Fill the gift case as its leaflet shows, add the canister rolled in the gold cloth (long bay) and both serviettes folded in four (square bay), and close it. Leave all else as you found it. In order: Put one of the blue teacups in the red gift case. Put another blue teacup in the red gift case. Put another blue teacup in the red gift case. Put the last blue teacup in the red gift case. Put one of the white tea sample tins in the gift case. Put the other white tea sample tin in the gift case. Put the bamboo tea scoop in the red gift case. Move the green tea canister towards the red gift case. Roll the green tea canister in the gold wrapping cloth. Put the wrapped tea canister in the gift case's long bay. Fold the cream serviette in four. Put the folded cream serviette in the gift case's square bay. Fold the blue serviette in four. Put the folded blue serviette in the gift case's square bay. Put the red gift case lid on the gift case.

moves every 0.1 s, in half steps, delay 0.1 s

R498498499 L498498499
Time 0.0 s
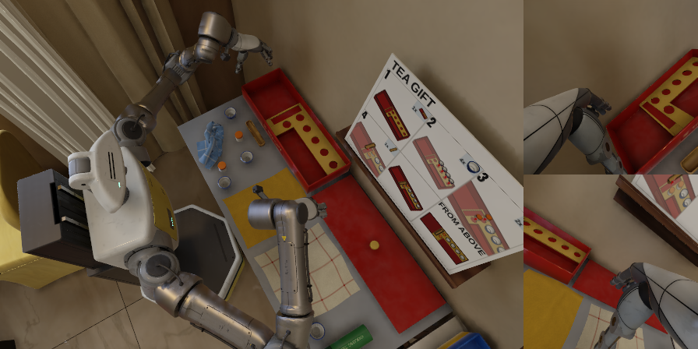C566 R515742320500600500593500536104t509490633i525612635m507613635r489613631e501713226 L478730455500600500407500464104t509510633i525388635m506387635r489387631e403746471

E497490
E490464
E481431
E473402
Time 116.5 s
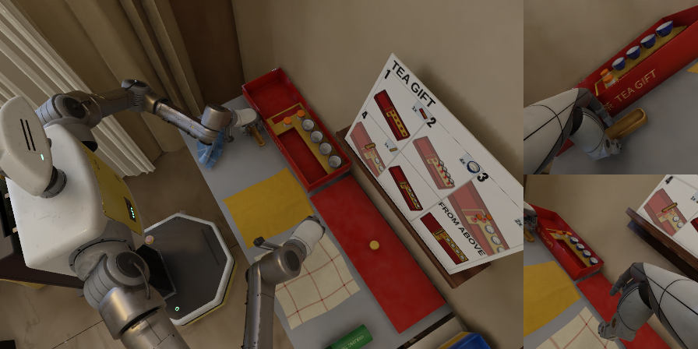C566 R520743306511599513564483575035t513516634i516586636m507547580r489543571e477678196 L475783421510599506414512451013t515471634i516430636m507453580r489456571e365742438

Lt500492498i501509497m500500497r500500497
Lt501487496i502513496
Lt501487497i502512497m500500496r500500497
Lt501487497m500500497r500500497
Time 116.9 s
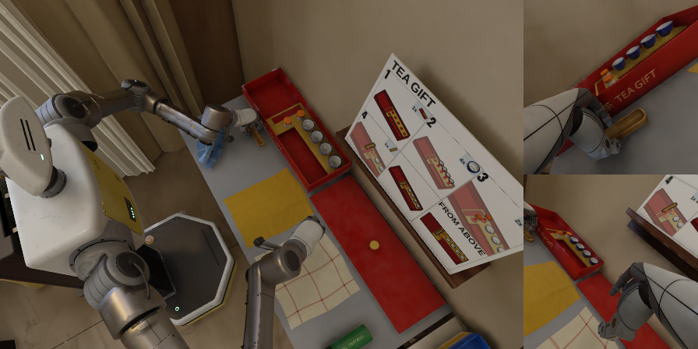C566 R520743306511599513564483575035t513516634i516586636m507547580r489543571e477678196 L475783421510599506414512451012t515470634i517431635m507453578r489456568e365742438

Lt501488497m500500497r500500497
Lt501488497m500500497r500500497
Lt501488497m500500497r500499497
Lt501488497m500500497r500499497
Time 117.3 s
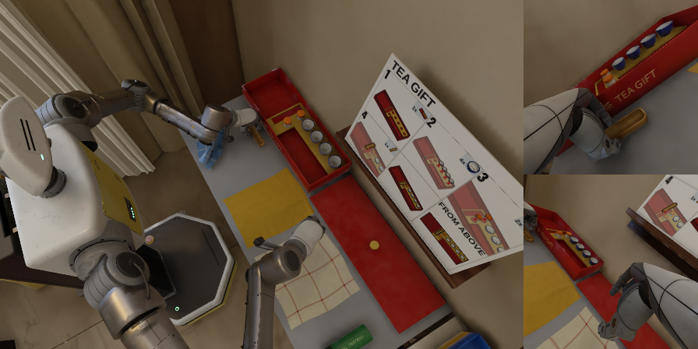C566 R520743306511599513564483575035t513516634i516586636m507547580r489543571e477678196 L475783421510599506414512451012t515470634i517431635m507453574r489456565e365742438

Lt501488497m500500497r500499497
Lt501488497m500500497
Lt501488497m500500497r500499498
Lt501488497m500499498
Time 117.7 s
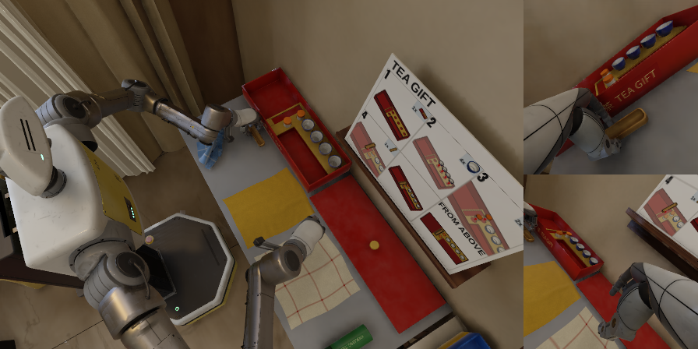C566 R520743306511599513564483575035t513516634i516586636m507547580r489543571e477678196 L475783421510599506414512451012t515470634i517431635m507453569r489455561e365742438

Lt501488497m500499498r499498499
Lt501488497
Lt501487497
Lt501487497
L497490501t501488497
L496478500t501488497
L496460500t501488497
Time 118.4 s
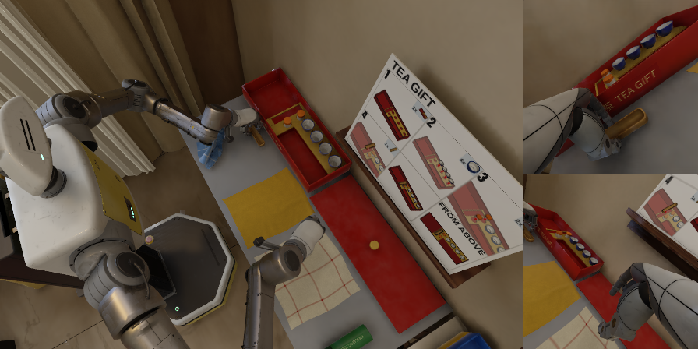C566 R520743306511599513564483575035t513516634i516586636m507547580r489543571e477678196 L475782421510599506414512451013t515470634i517431635m507452567r488453560e365742438

L496442500t501488497
L497430498t501488497e515474522
L497428498t501488497
L499438502500506500500t501488497
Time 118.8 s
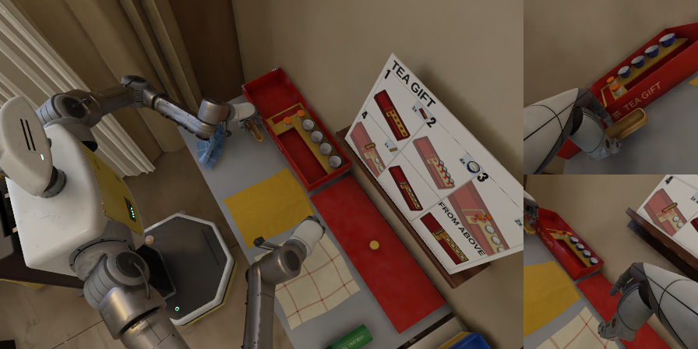C566 R520743306511599513564483575035t513516634i516586636m507547580r489543571e477678196 L474772420511599506414512451013t515470634i517431635m507452567r488453560e366739441

L509454505500514500500t501488497
L514472508500522500500t501488497
L518486512500528500500t501488497
L521494512500532500500t501488497
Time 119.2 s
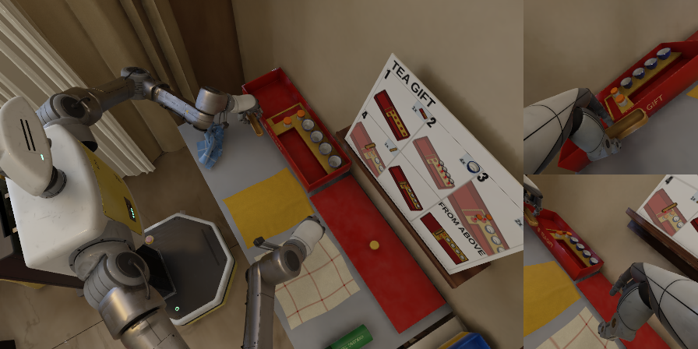C566 R520743306511599513564483575035t513516634i516586636m507547580r489543571e477678196 L476762421511599505409512460013t515470634i517431635m507452567r488453560e368733445

L523496513498532499500t501488497
L524498514498532499500t501488497
L524498514500532500500t501488497
L523496513500532500500t501488497
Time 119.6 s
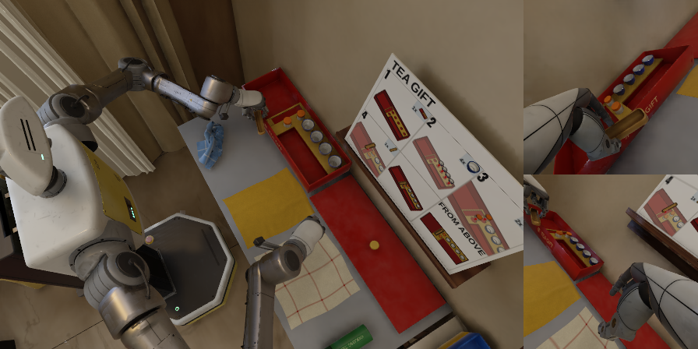C566 R520743306511599513564483575035t513516634i516586636m507547580r489543571e477678196 L481761423511599502402511482013t515470634i517431635m507452567r488453560e369726450

L522496514499534497500t501488497
L523498513499534497500t501488497e516456520
L524498514498532499500t501488497
L524498514498532499500t501488497
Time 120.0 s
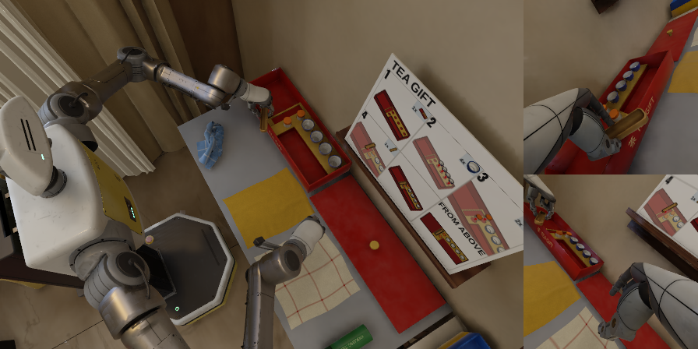C566 R520743306511599513564483575035t513516634i516586636m507547580r489543571e477678196 L487761426512599500401512507013t515470634i517431635m507452567r488453560e371717454

L524496514498532499500t501488497
L522496514500532500500t501488497
L522496514500532500500t501488497
L524498514500532500500t501488497
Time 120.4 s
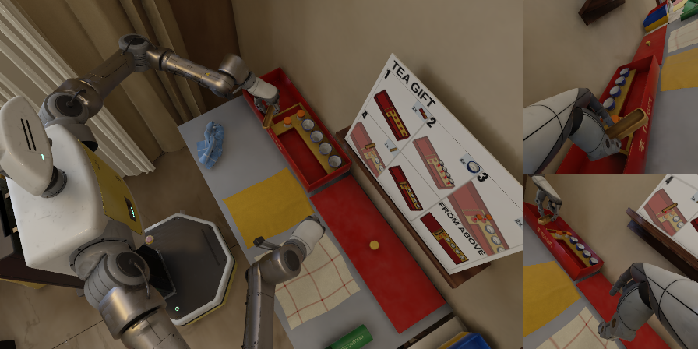C566 R520743306511599513564483575035t513516634i516586636m507547580r489543571e477678196 L493761429511599497405511530013t515470634i517431635m507452567r488453560e377708457

L524498514500532500500t501488497
L524500514500532500500t501487497
L523500515500532500500t501487497
L524500514500532500500t501488497
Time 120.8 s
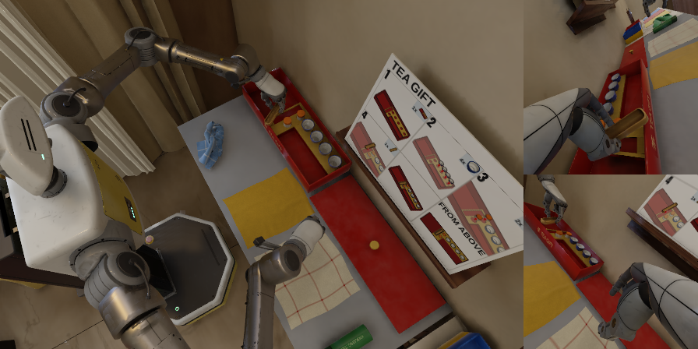C566 R520743306511599513564483575035t513516634i516586636m507547580r489543571e477678196 L498761432510599494415511552013t515470634i517431635m507452567r488453560e386702457

L524500514500532500500t501488497
L523502513500534500500t501488497
L524500514500534500500t501488497
L522502514500532500500t501488497
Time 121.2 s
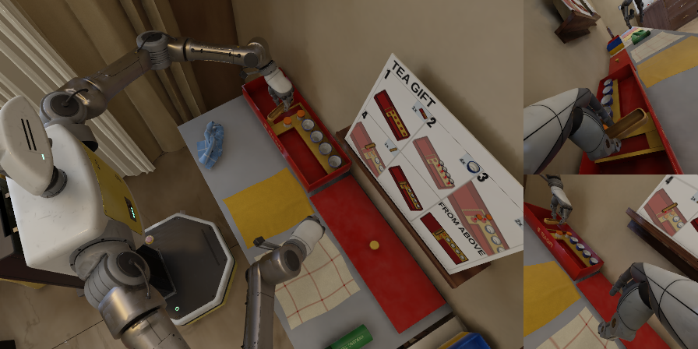C566 R520743306511599513564483575035t513516634i516586636m507547580r489543571e477678196 L504762435508599492431512571012t515470634i517431635m507452567r488453560e398702451

L520504513503532499500t501488497
L516516509503526499500t501488497
L510538503500514500500t501488497
L505546503502506501500t501488497
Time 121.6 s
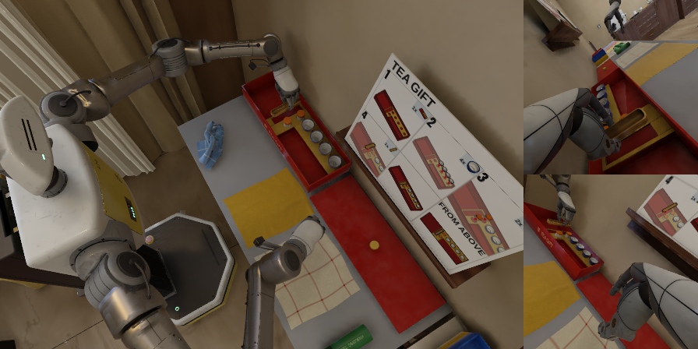C566 R520743306511599513564483575035t513516634i516586636m507547580r489543571e477678196 L509764437507599490449512585012t515470634i517431635m507452567r488453560e413701442

L499542502502502501500t501488497
L497526501t501488497
Lt501488497
Lt501488497
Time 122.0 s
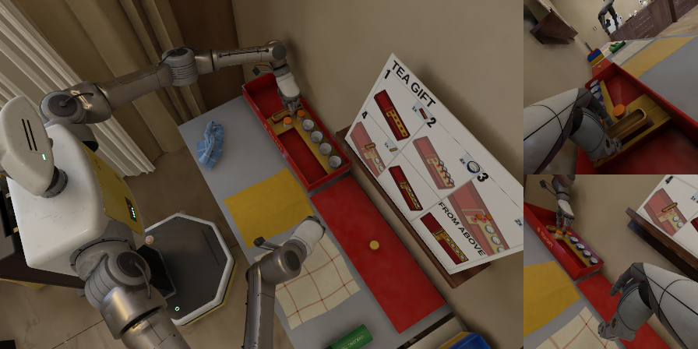C566 R520743306511599513564483575035t513516634i516586636m507547580r489543571e477678196 L510773438506599489451512586012t515470634i517431635m507452567r488453560e419704435

Lt501488497
Lt501487497
Lt501487497
L494498499t501488497
Lt501488497
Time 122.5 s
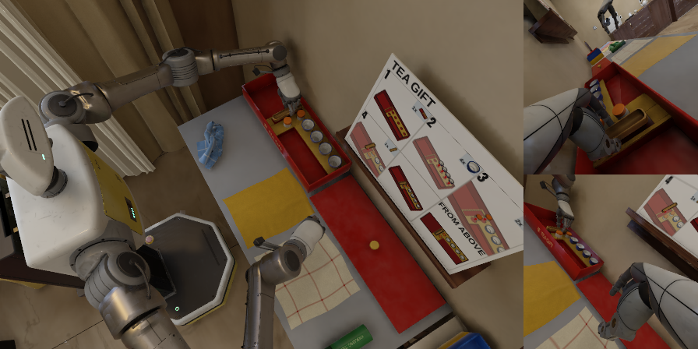C566 R520743306511599513564483575035t513516634i516586636m507547580r489543571e477678196 L510773438506599490451512586012t515470634i517431635m507452567r488453560e419704435

L494496499t501488497
L494496499t501487497
Lt500487497
Lt500488497
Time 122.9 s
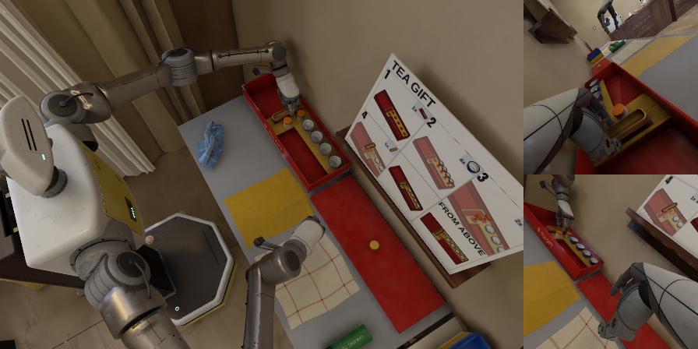C566 R520743306511599513564483575035t513516634i516586636m507547580r489543571e477678196 L510773438506599490451512586012t515470634i517431635m507452567r488453560e419704436

Lt500488497
L497500498t500487497
Lt500487497
L496500500t500487497
L496502500t500487497
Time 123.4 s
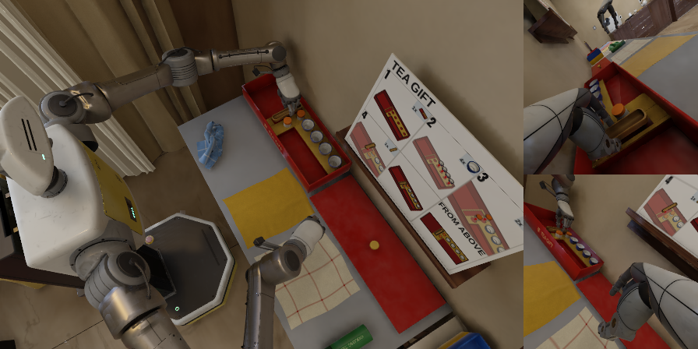C566 R520743306511599513564483575035t513516634i516586636m507547580r489543571e477678196 L510774438506599490451512586012t515470634i517431635m507452567r488453560e419704435

L494502499t500487497
L494502499t500487497
L496502500t500487497
L497502498t500487497
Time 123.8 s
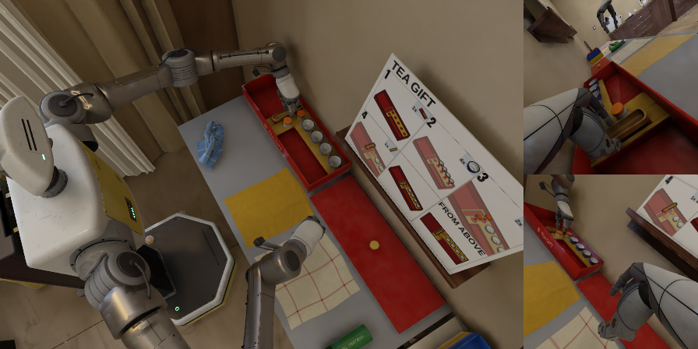C566 R520743306511599513564483575035t513516634i516586636m507547580r489543571e477678196 L510775438506599490451512586012t515470634i517431635m507452567r488453560e419705435

L497500498t500487496
L494500499t500487496
L494502499t500488497
L496502500t500488497
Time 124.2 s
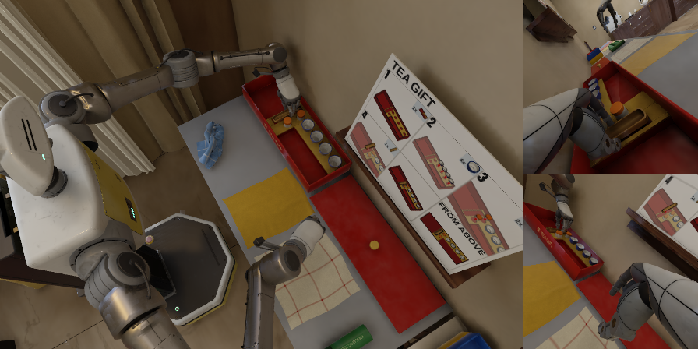C566 R520743306511599513564483575035t513516634i516586636m507547580r489543571e477678196 L510775438506599490451512586012t515470634i517431635m507452567r488453560e420705434

Lt500488497
L496498500t500488497
Lt500488497
Lt500488497
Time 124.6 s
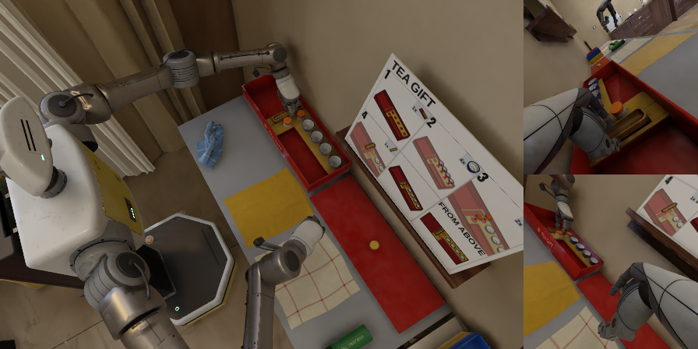C566 R520743306511599513564483575035t513516634i516586636m507547580r489543571e477678196 L510775438506599490451512586012t515470634i517431635m507452567r488453560e420705434

Lt500488497
Lt500488497
Lt500488497
Lt500493498i501507498
Lt500499500i500501500
Lt500501500i500499500
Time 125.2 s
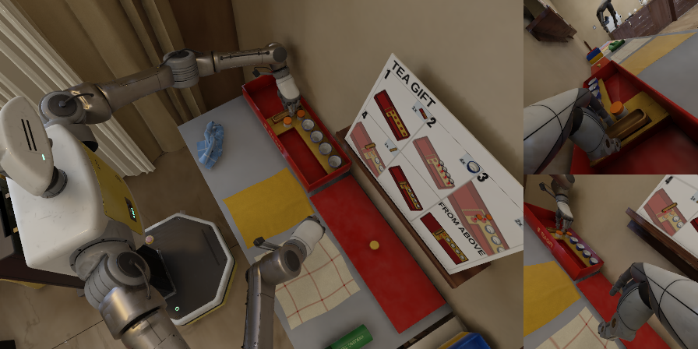C566 R520743306511599513564483575035t513516634i516586636m507547580r489543571e477678196 L510775438506599490451512586012t515470634i517430635m507452567r488453560e420705434

hold
Lt500501500i500500499
Lt500502500i500499500
Lt499505500i500497500
hold
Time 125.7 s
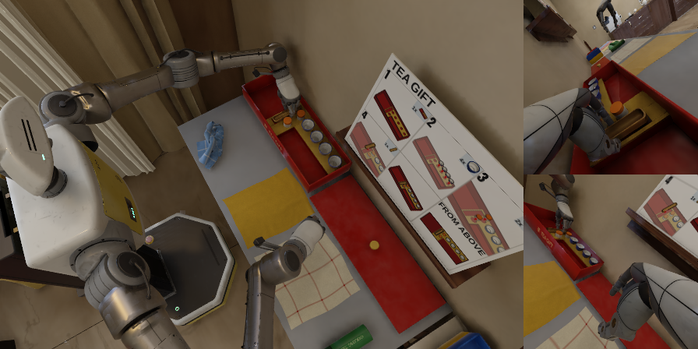C566 R520743306511599513564483575035t513516634i516586636m507547580r489543571e477678196 L510775438506599490451512586015t515470634i516428635m507452567r488453560e420705434

Lt499502500i500498500m500501503r500501502
Lm500501506r501503506
Lm500500507r501503507
Lm500500507r501502507
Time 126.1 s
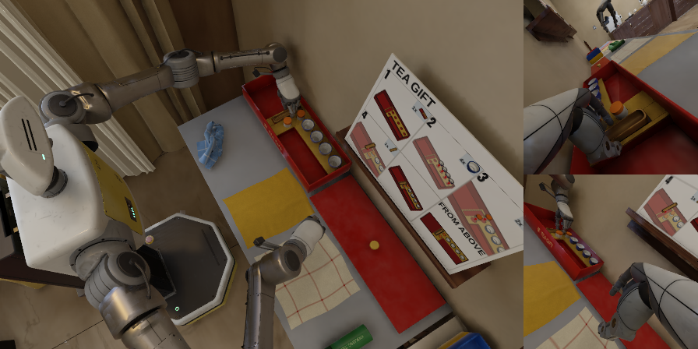C566 R520743306511599513564483575035t513516634i516586636m507547580r489543571e477678196 L510776438506599490451512586019t514474634i516425636m507453570r489454563e420705434

Lm500500503r500501505
Lm500500502
Lm500500502r500500502
hold
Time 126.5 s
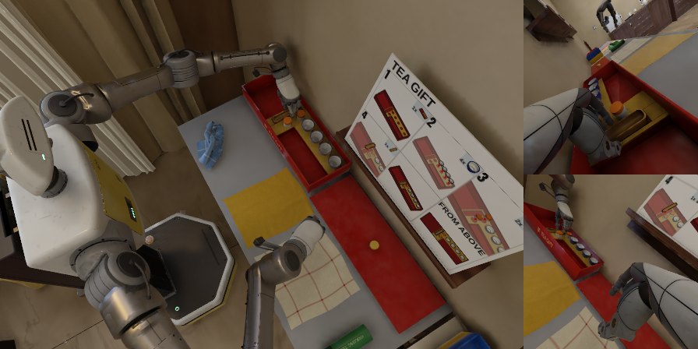C566 R520743306511599513564483575035t513516634i516586636m507547580r489543571e477678196 L510776438506599490451512586019t515474634i516425636m507453577r489457571e420705434

Lm500500502
Lm500500502
hold
L495494497
L494486499
L493478501
L493470501
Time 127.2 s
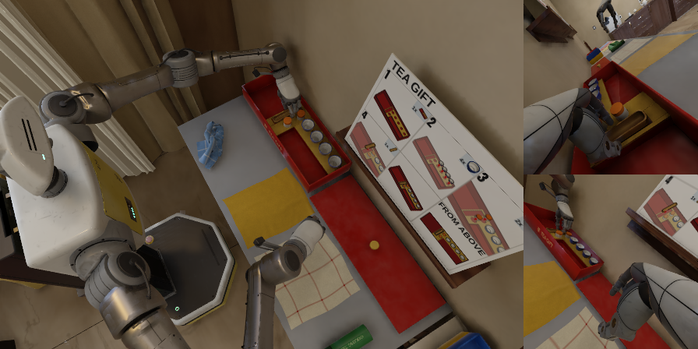C566 R520743306511599513564483575035t513516634i516586636m507547580r489543571e477678196 L510775438506599490451512586019t515474634i516425636m507453580r490457571e419705435

L490464501
L486464501
L484464500
L482466499
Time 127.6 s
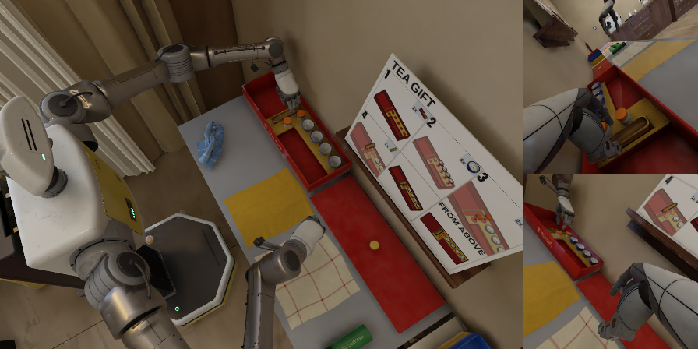C566 R520743306511599513564483575035t513516634i516586636m507547580r489543571e477678196 L508767438506599490451511586019t515474634i516425636m507453580r490457571e413703441

L482468499
L485476498
L488484500
hold
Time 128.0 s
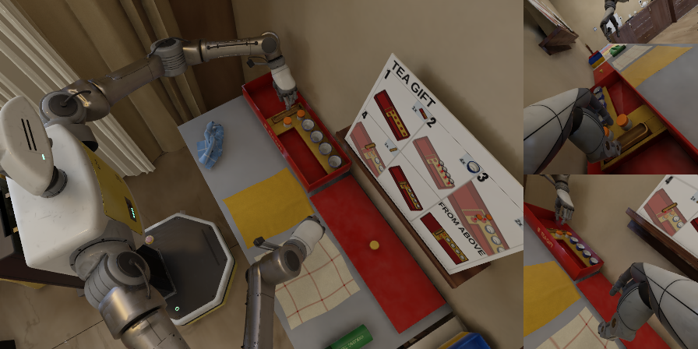C566 R520743306511599513564483575035t513516634i516586636m507547580r489543571e477678196 L505762438506599490451511586019t515474634i516425636m507453580r490457571e409702444

hold
hold
hold
B498497500
B492489500
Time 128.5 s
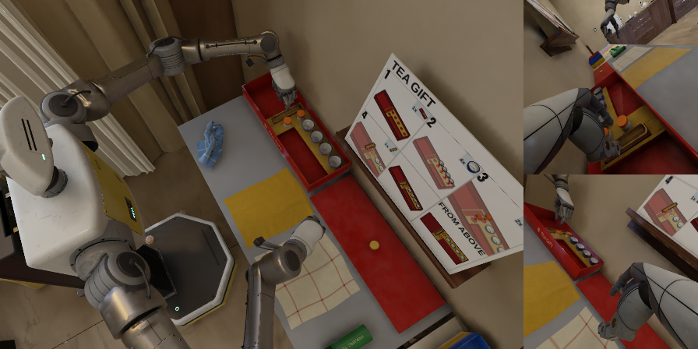C566 R520743306511599513564483575035t513516634i516586636m507547580r489543571e477678196 L505761438506599490451512586019t515474634i516425636m507453580r490457571e409702445

B484477500
L496492491 B476465500
B471457500
B469455500
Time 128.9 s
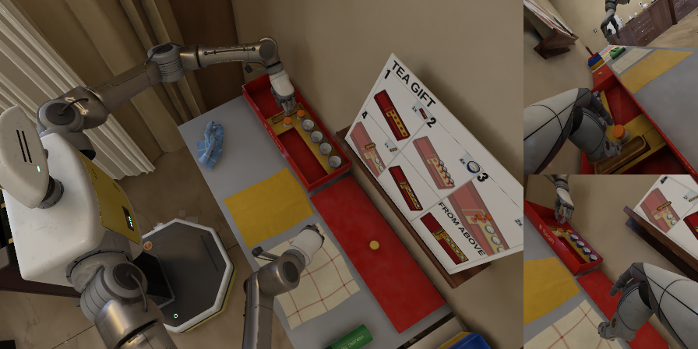C566 R519743296511599513564483575035t513516634i516586636m507547580r489543571e476678185 L504762428506599489451512586019t515474634i516425636m507453580r490457571e407702434

B470456500
B474463500
B481474500
B491487500
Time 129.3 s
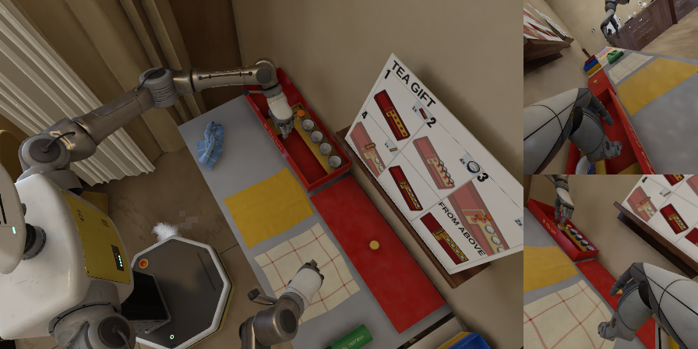C566 R517743272511598514564482575035t513516634i516586636m507547580r489543571e474678163 L502760404506599490451511586019t515474634i516425636m507453580r490457571e406702412

hold
hold
hold
hold
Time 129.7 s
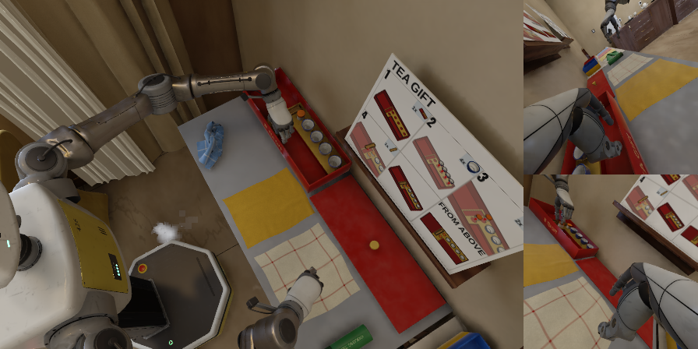C566 R516743270511599513564483575035t513516634i516586636m507547580r489543571e474679159 L501762402506599490451512586019t515474634i516425636m507453580r490457571e406702407

hold
hold
hold
hold
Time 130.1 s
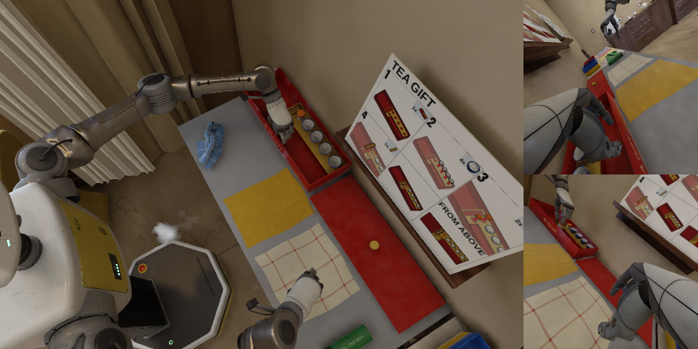C566 R516743269511598513564483575035t513516634i516586636m507547580r489543571e474678159 L501761400506599490451512586019t515474634i516425636m507453580r490457571e405702408

hold
hold
Rt500499500i500502500m500500502
Rt499492501i502510501m499501516r500499508
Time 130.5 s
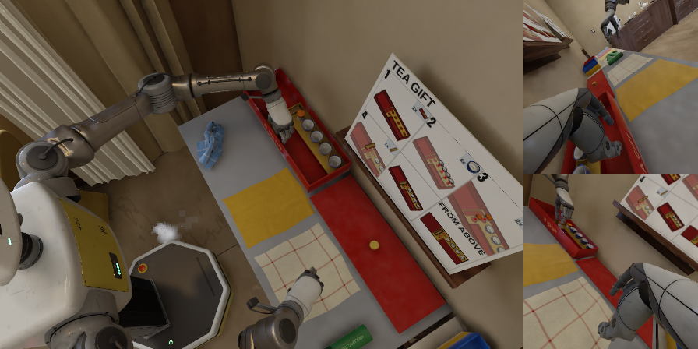C566 R516743269511599513564483575035t513516634i516586636m507547580r489543571e474678159 L501761401506599490451512586019t515474634i516425636m507453580r490457571e405702408

Rt497483501i505517501m498520541r499502531
Rt497479499i506518500m499545549r498534555
Rt497483498i506516498m501555535r498564550
Rm501541513r501560526
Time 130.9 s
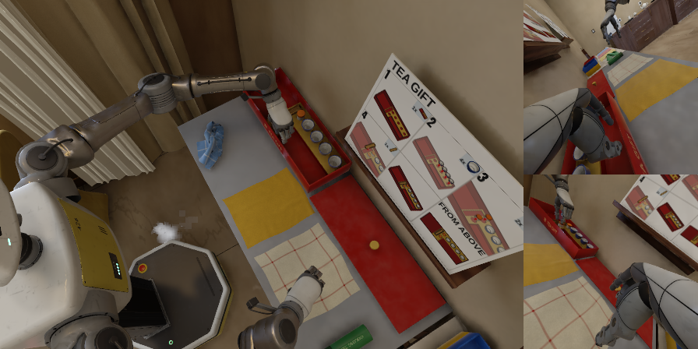C566 R516743269511599513564483575069t510500635i521603637m505565622r488548606e474678159 L501761401506599490451512586019t515474634i516425636m507453580r490457571e405702408

Ri502505499m501522501r501537503
Rm500512500r501515498
hold
R498498499t500503501i500497501m500496501r500499500 L496498500
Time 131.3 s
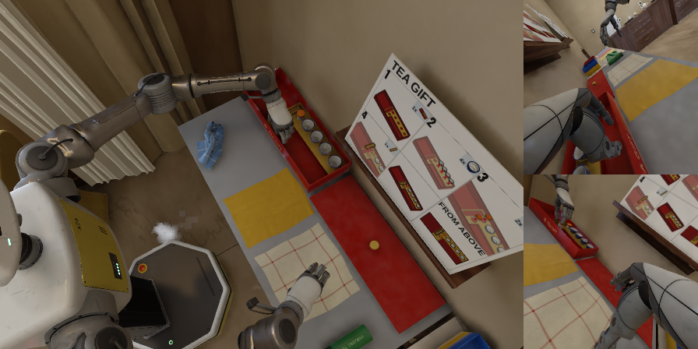C566 R516743269511599513564483575104t509490633i525613635m506609635r488610632e474678159 L501761401506599490451512586019t515474634i516425636m507453580r490457571e405702408

R502502492498494499500t501507501i500494501m500490500r500493500 L492496498500492500500
R510504483497486501500t502509501i500491501m500488500r500490500 L486496492502484501500
R517506473497478501500t502510500i500490500m500496500r500490500 L477494487502476501500
R524508465496474500500t501508499i500491499m500496500r500496500 L473490483502470501500
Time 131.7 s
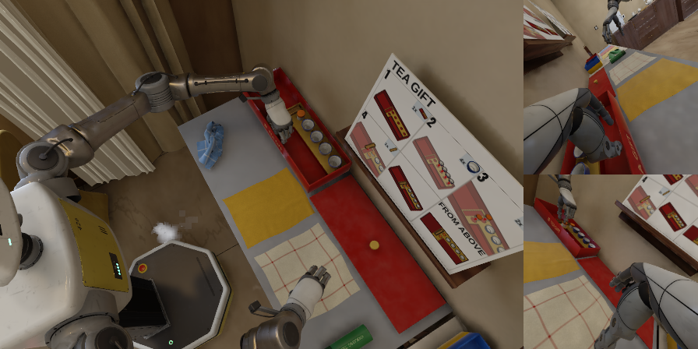C566 R518744267509599513559484579088t510499634i525604636m506601635r488604632e472674158 L500761400506599491444511582019t515474634i516425636m507453580r490457571e398703412

R525508464495472502500t500499500i500502500m500498500r500496500 L471492482501468503500
R526508462495470502500t500504500i500499500m500494499r500497500 L471492482499468502500
R529510461496470500500t500502500i500498500m500498500r500498500 L473492483500466500500
R529510461494472499500i500498499r500498500 L471494482502466501500
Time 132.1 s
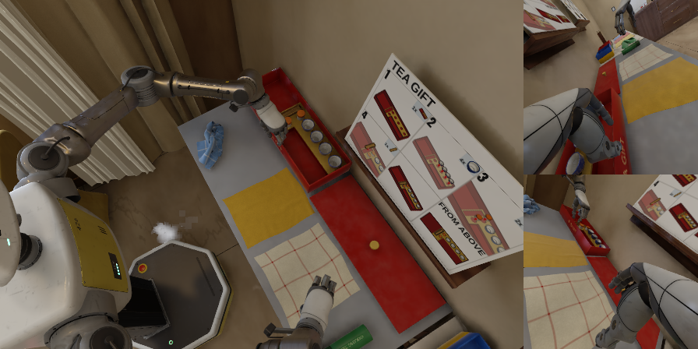C566 R523746259506599511542487590082t511502634i525601636m506598635r488599632e472666158 L495759397506600494428509569019t515474634i516425636m507453580r490457571e389703417

R529508461493472501500t500498500i500502500 L471492482502468501500e461492517
R526508462493472501500t500504500i500499500m500498500 L471494482501468503500e465494513
R522510464495470502500t500501500i500498500m500499500 L473494483501466503500
R522510464495470502500t500502500i500499500 L472494480501466503500
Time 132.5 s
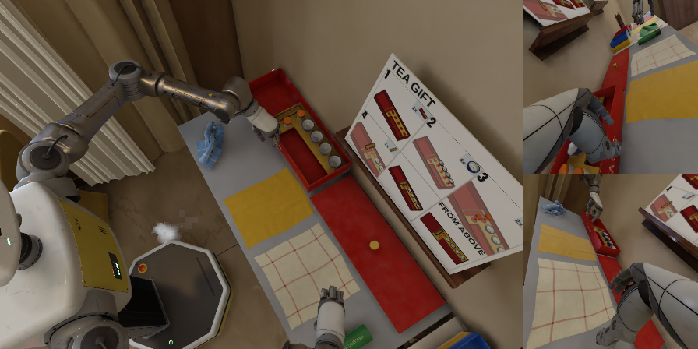C566 R530749251505600509523490597077t511505634i524599636m506597635r488597632e474660161 L489758393506600497413507549019t515474634i516425636m507453580r490457571e379701421

R525510464494470503500t500498500i500499500m500501500 L469496478500466500500
R525510464492468502500 L466496474500466500500
R525510464493468501500 L461500471501468503500
R525510464495470502500e525520525 L457504467500468504500
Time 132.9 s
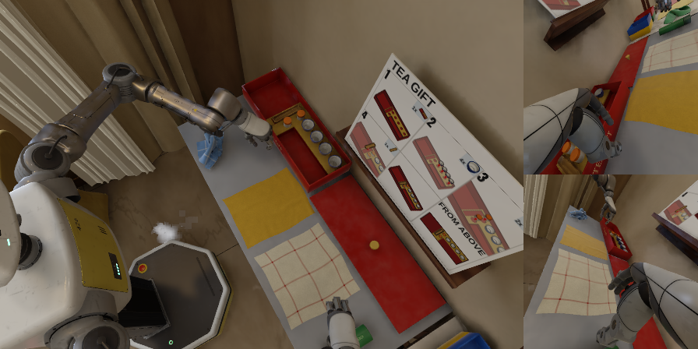C566 R536751242502600505497495600075t511505634i524597636m506597635r488597632e478665164 L482757388505600499403505522019t515474634i516425636m507453580r490457571e370707421

R525512464495472502500e527520529 L454506463501466503500
R524512465493470501500e529528530 L454506463501466503500
R521518466493470501500 L453506465498468503500
R519528470493470501500 L452506464498468503500
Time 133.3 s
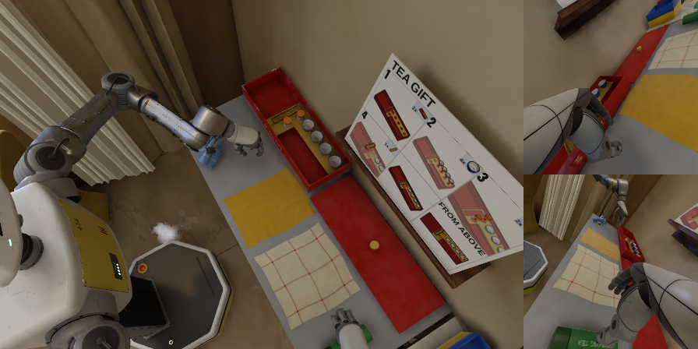C566 R541754235501600503478497598076t511505634i524597636m506597635r488597632e482668168 L474758381504600500400504500019t515474634i516425636m507453580r490457571e366714420

R514548476495472502500 L453508462500466504500
R509562480497474501500 L456508464502468505500
R506558485498478499500 L464508471502474505500
R504542493498484499500 L472506480501482503500
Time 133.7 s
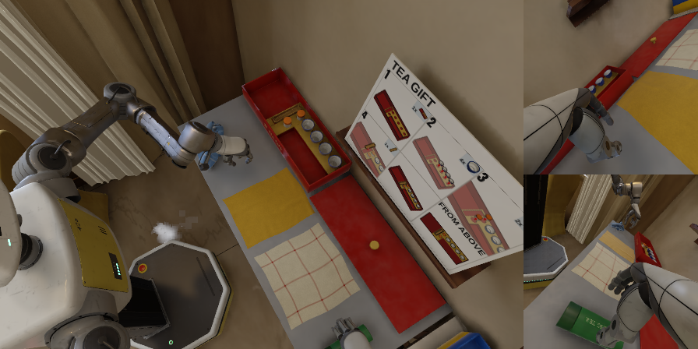C566 R545764229500600501458499591076t511505634i524597636m506597635r488597632e487678174 L464759373502600500403502475019t515474634i516425636m507453580r490457571e364722416

R499522497498492499500 L483504490501490503500
hold
R497496501498500499500
hold
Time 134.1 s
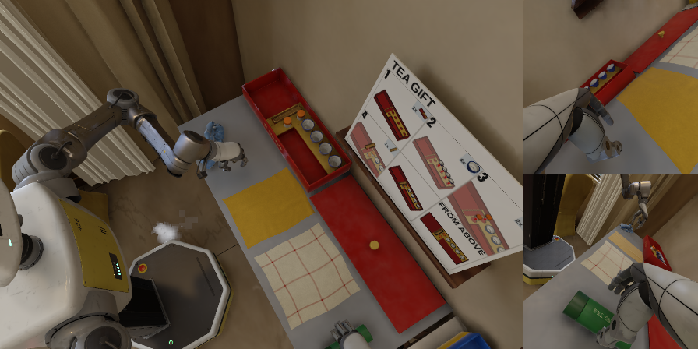C566 R546770228500600501451500587076t511505634i524597636m506597635r488597632e489682177 L461760370500600500406501467019t515474634i516425636m507453580r490457571e365726414

R497498501
hold
hold
L500500500
hold
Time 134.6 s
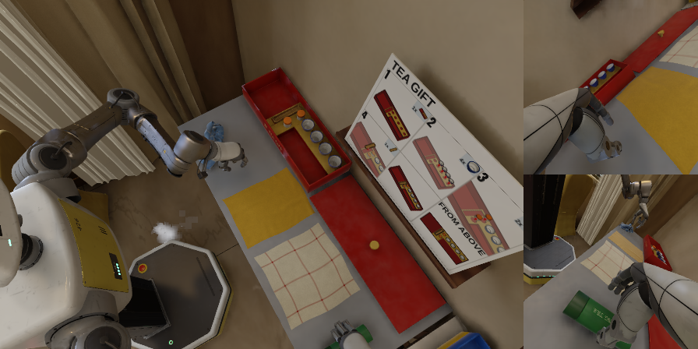C566 R546770228500600500451500587076t511505634i524597636m506597635r488597632e489682178 L461760370500600500406500467019t515474634i516425636m507453580r490457571e365726414

hold
hold
R497504501t500502500i500497500m500497500r500497500
R497512501t501504500i500496500m500495500r500496500
R497522501i500496500r500495500
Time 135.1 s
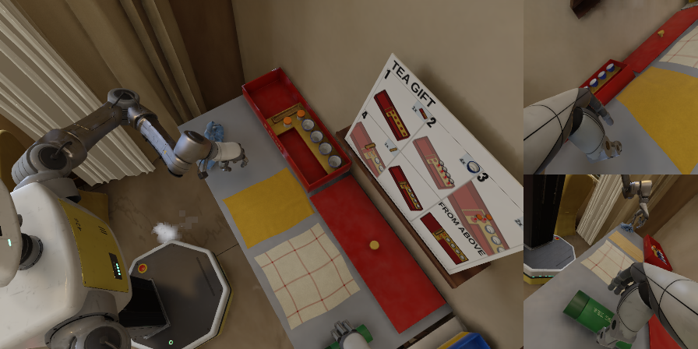C566 R546771228500600500451500587073t511506634i524595636m506595635r488595632e489683178 L461760370500600500406500467019t515474634i516425636m507453580r490457571e365726413

R499528502t501504500i500496500m500497500
R496532503t500501500i500499500m500499500
R496532503t500506500i500497500m500498500
R497524501t500501500i500499500m500499500e510514519
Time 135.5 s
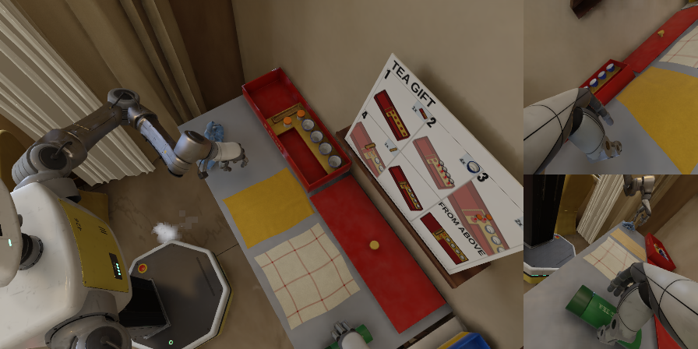C566 R546778228500600500451500587066t512510634i524591636m506591635r489592632e490687179 L461761370500600500406500467019t515474634i516425636m507453580r490457571e365726413

R497516501t500504500i500497500m500498500e507510516
R497506501t500499500i500501500m501500500
R496502503
Rm500501500
